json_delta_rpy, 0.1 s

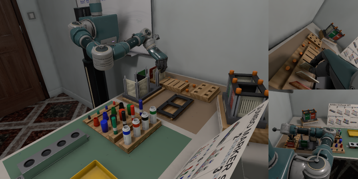R 478 96 90, 1 1 -100, 100 1 1, 0, tips 15 39 125, 24 54 127, 6 54 126, -10 41 66, -21 39 59. Base. Camera 1071 -715 490, -64 62 -46, 72 69 -8

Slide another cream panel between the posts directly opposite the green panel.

{"arm": {"thumb": {"thumb_x": 0.5, "thumb_y": 3.6, "thumb_z": -1.3}, "index": {"index_x": -0.8, "index_y": -1.7, "index_z": -0.7}, "middle": {"middle_x": 0.0, "middle_y": -1.6, "middle_z": -0.4}, "ring": {"ring_x": 0.1, "ring_y": -0.2, "ring_z": -1.4}, "little": {"little_x": -0.2, "little_y": 0.0, "little_z": -1.5}}}
